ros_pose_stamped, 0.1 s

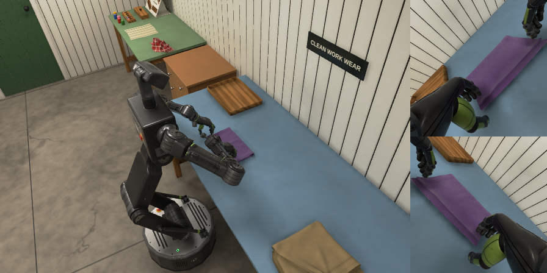R 355 -132 70, -2 0 -100, 97 24 -2, 47, tips 15 16 125, 21 78 125, 4 78 126, -13 79 122, -27 80 110. L 351 118 67, -2 1 -100, -98 18 2, 47, tips 15 -16 125, 21 -78 126, 4 -78 125, -13 -78 122, -27 -81 109. Base. Camera -217 -1303 1419, 27 69 -67, 89 -44 -9
right_pose: {position: {x: 0.3548, y: -0.1321, z: 0.0703}, orientation: {x: -0.618, y: -0.786, z: 0.006, w: 0.008}}
right_gripper: {position: 0.0470}
right_thumb: {thumb_x: 0.0149, thumb_y: 0.0160, thumb_z: 0.1247}
right_index: {index_x: 0.0208, index_y: 0.0783, index_z: 0.1252}
right_middle: {middle_x: 0.0041, middle_y: 0.0777, middle_z: 0.1257}
right_ring: {ring_x: -0.0126, ring_y: 0.0788, ring_z: 0.1217}
right_little: {little_x: -0.0275, little_y: 0.0804, little_z: 0.1097}
left_pose: {position: {x: 0.3512, y: 0.1180, z: 0.0668}, orientation: {x: 0.639, y: -0.769, z: -0.011, w: 0.003}}
left_gripper: {position: 0.0471}
left_thumb: {thumb_x: 0.0153, thumb_y: -0.0159, thumb_z: 0.1245}
left_index: {index_x: 0.0206, index_y: -0.0780, index_z: 0.1256}
left_middle: {middle_x: 0.0039, middle_y: -0.0778, middle_z: 0.1252}
left_ring: {ring_x: -0.0126, ring_y: -0.0783, ring_z: 0.1217}
left_little: {little_x: -0.0275, little_y: -0.0807, little_z: 0.1093}
base: {forward: 0.0000, left: 0.0000, turn_left: 0.000}

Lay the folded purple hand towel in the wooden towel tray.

right_pose: {position: {x: 0.3654, y: -0.1258, z: 0.0685}, orientation: {x: -0.618, y: -0.786, z: -0.014, w: -0.003}}
right_gripper: {position: 0.0519}
right_thumb: {thumb_x: 0.0149, thumb_y: 0.0134, thumb_z: 0.1246}
right_index: {index_x: 0.0208, index_y: 0.0806, index_z: 0.1251}
right_middle: {middle_x: 0.0041, middle_y: 0.0800, middle_z: 0.1256}
right_ring: {ring_x: -0.0126, ring_y: 0.0811, ring_z: 0.1217}
right_little: {little_x: -0.0274, little_y: 0.0824, little_z: 0.1096}
left_pose: {position: {x: 0.3626, y: 0.1133, z: 0.0659}, orientation: {x: 0.639, y: -0.769, z: 0.007, w: -0.008}}
left_gripper: {position: 0.0519}
left_thumb: {thumb_x: 0.0154, thumb_y: -0.0132, thumb_z: 0.1245}
left_index: {index_x: 0.0206, index_y: -0.0804, index_z: 0.1256}
left_middle: {middle_x: 0.0039, middle_y: -0.0801, middle_z: 0.1251}
left_ring: {ring_x: -0.0126, ring_y: -0.0806, ring_z: 0.1217}
left_little: {little_x: -0.0274, little_y: -0.0828, little_z: 0.1092}
